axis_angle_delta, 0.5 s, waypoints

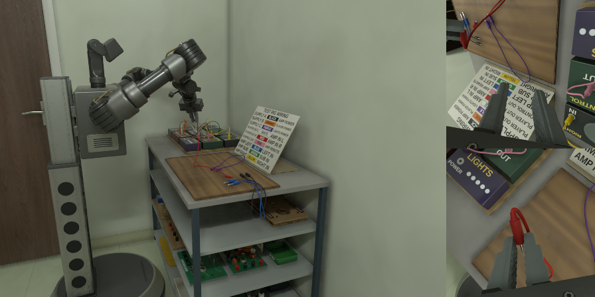R 497 56 224, 29 41 -86, 82 -57 0, 11. L 544 236 255, 19 -68 -71, 31 73 -61, 28. Base. Camera 39 -1516 501, 35 90 -26, 93 -36 0

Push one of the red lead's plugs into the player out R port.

right position: 0.0 0.0 0.1; rotation: -0.46 -0.86 -0.21 0.1; gripper: 0.0
left position: -4.2 -12.3 -1.3; rotation: -0.86 0.37 -0.35 23.9
base: 0.0 0.0 0.0
